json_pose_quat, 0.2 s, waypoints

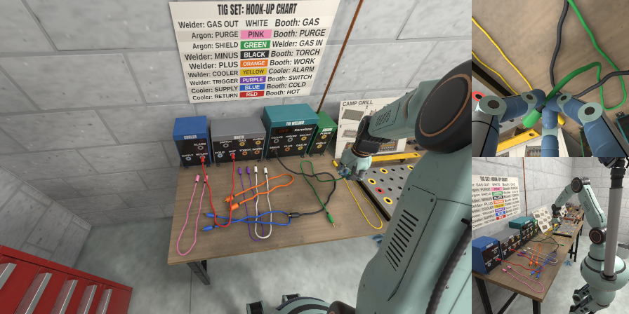R 418 -300 136, 9 -16 -98, 93 37 2, 1, tips 0 -15 146, 2 1 145, -8 4 143. Base. Head -8 46. Camera 52 199 685, 69 -10 -72, -14 -99 0
{"arm": {"position": [0.418, -0.300, 0.136], "rotation": [0.080, 0.557, 0.825, -0.042], "gripper": 0.001, "thumb": [0.000, -0.015, 0.146], "index": [0.002, 0.001, 0.145], "middle": [-0.008, 0.004, 0.143]}, "base": [0.000, 0.000, 0.000], "head": [-0.138, 0.803]}

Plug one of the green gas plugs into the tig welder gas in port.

{"arm": {"position": [0.440, -0.295, 0.142], "rotation": [0.091, 0.433, 0.896, -0.032], "gripper": 0.007, "thumb": [0.000, 0.003, 0.137], "index": [-0.019, -0.012, 0.128], "middle": [0.008, -0.005, 0.132]}}
